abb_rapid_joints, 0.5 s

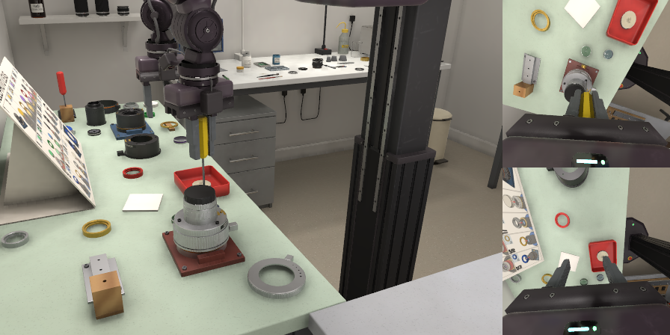R joints 88 49 -115 115 -66 -12 64, 386 -199 182, 1 0 -100, -100 1 -1, 62. L joints 91 22 -117 107 -64 -7 -81, 388 64 180, 0 0 -100, -96 -27 0, 20. Torso joints 917. Base. Camera 611 774 471, -38 -84 -40, -91 41 1
T_ROB_R: MoveAbsJ [87.9,49.2,-114.6,114.5,-66.2,-12.4,63.6], vmax, fine, tool0;
T_ROB_R: g_MoveTo 62.2;
T_ROB_L: MoveAbsJ [90.9,21.6,-117.3,106.5,-63.7,-6.8,-81.1], vmax, fine, tool0;
T_ROB_L: g_MoveTo 19.6;
Set_torso [916.7];
Set_base [0.0,0.0,0.0];

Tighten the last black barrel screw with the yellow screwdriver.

T_ROB_R: MoveAbsJ [87.5,49.0,-114.8,114.1,-65.8,-12.7,63.3], vmax, fine, tool0;
T_ROB_L: MoveAbsJ [82.7,24.9,-108.4,104.7,-70.8,-12.2,-18.3], vmax, fine, tool0;
T_ROB_L: g_MoveTo 0.1;
Set_torso [920.0];
Set_base [-0.2,0.0,0.0];
